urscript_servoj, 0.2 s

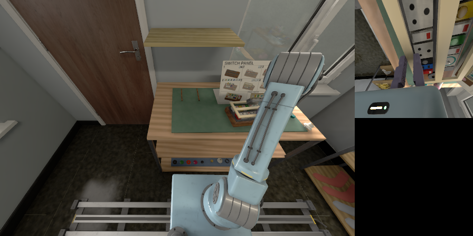R joints 20 36 -21 95 0 61 18, 506 -294 106, 0 1 -100, 99 15 0, 15. Torso joints 414. Base. Camera 17 186 636, 64 1 -77, 2 -100 0
servoj([0.3420, 0.6313, -0.3632, 1.6624, -0.0028, 1.0601, 0.3213])
rq_move(203)
set_torso([0.414])
set_base([0.000, 0.000, 0.0000])

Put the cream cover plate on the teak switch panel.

servoj([0.3415, 0.6437, -0.3605, 1.6718, 0.0085, 1.0383, 0.3259])
rq_move(254)
